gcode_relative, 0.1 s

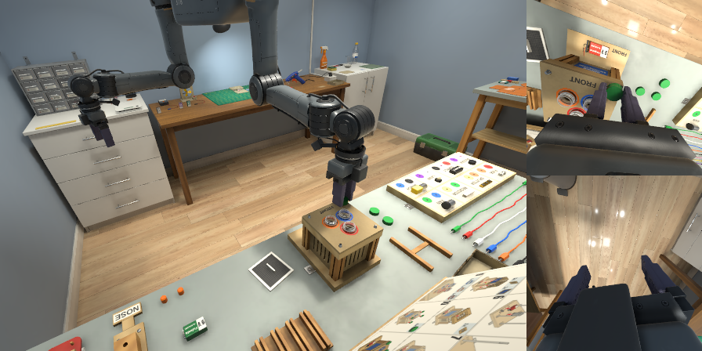R 393 -314 173, 0 0 -100, 0 -100 0, 94. L 138 573 139, 0 0 -100, -97 23 0, 28. Base. Camera 664 773 565, -62 -57 -54, -65 76 -5

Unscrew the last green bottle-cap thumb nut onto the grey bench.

T2 G91 G1 X0.0 Y0.0 Z0.0 A-0.1 B-0.2 C12.9 S19.3
